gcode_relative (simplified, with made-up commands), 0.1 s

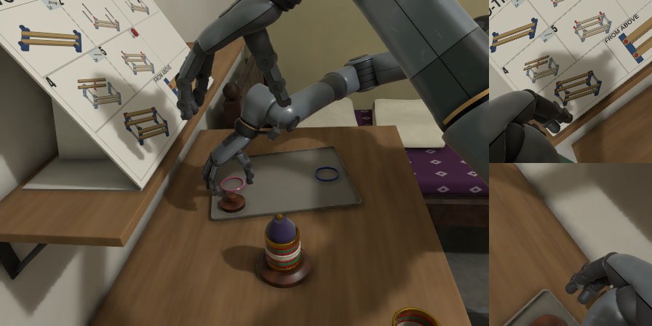R 671 -37 78, 0 1 -100, 90 43 0, 77, tips 17 0 123, 28 93 125, 6 93 125, -17 94 121. L 557 265 432, 0 0 -100, -100 0 0, 96, tips 17 13 122, 29 -106 123, 6 -107 125, -18 -107 121. Camera 452 714 617, 20 -83 -53, -98 -16 -11

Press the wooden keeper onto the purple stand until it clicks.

T1 G91 G1 X1.6 Y-2.3 Z-2.9 A0.0 B0.0 C-0.2 S77.2
